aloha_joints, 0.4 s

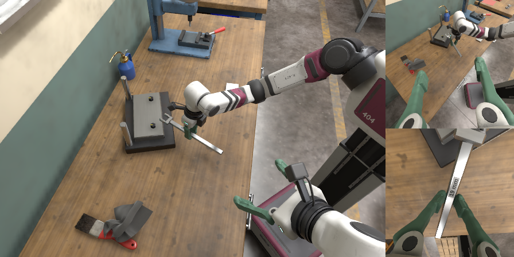R joints 23 35 92 33 -110 -107, 459 -422 103, 8 -6 -100, -92 -40 -5, 19. L joints 74 12 54 -107 102 -39, 526 -43 414, -7 -81 -59, -97 -9 23, 100. Torso joints 846. Camera 762 72 900, -32 -51 -80, -84 54 0
[1.284, 0.213, 0.938, -1.860, 1.772, -0.681, 1.00, 0.410, 0.619, 1.599, 0.577, -1.916, -1.860, 0.19, 0.846]

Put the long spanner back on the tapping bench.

[1.281, 0.215, 0.947, -1.860, 1.773, -0.677, 1.00, 0.269, 0.644, 1.796, 0.552, -1.873, -1.525, 0.00, 0.847]
